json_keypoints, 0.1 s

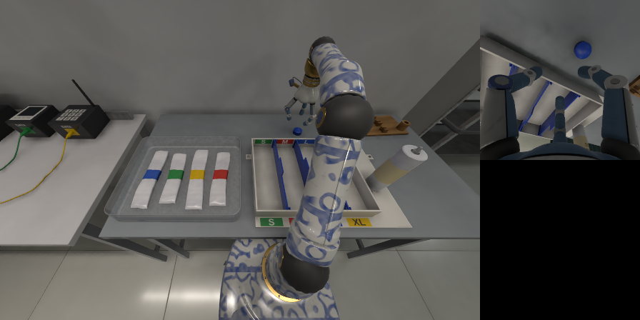R 596 -105 137, 1 0 -100, 0 -100 0, 64, tips 0 -40 146, 35 20 147, -35 20 146. Base. Head 0 52. Camera 16 151 569, 62 0 -78, 0 -100 0
{"arm": {"points": [595.1, -105.3, 256.8, 595.6, -63.3, 136.7, 596.0, -147.6, 136.9], "thumb": [0.0, -39.9, 146.3], "index": [34.8, 20.3, 146.9], "middle": [-34.9, 20.1, 146.4]}, "base": [0.0, 0.0, 0.000], "head": [0.001, 0.900]}

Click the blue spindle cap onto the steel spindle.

{"arm": {"points": [632.2, -129.7, 228.9, 633.8, -88.0, 108.7, 634.2, -172.5, 109.2], "thumb": [0.0, -40.2, 146.4], "index": [34.5, 20.1, 146.7], "middle": [-35.1, 20.3, 146.3]}, "base": [0.0, -0.1, 0.000], "head": [-0.002, 0.898]}
